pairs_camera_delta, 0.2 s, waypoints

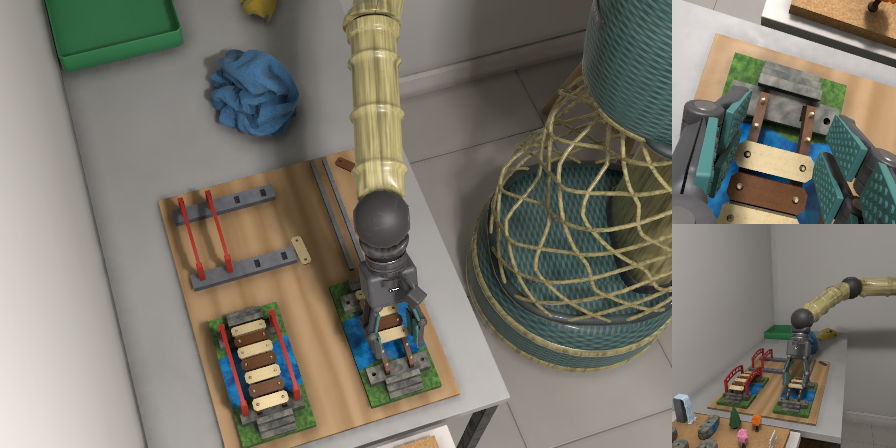R 96 182 1503, 12 82 56, -95 25 -17, 57. Camera 2299, 2 -48 -88

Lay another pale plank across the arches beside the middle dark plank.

position x=-1 y=+2 z=+4 grip=-10
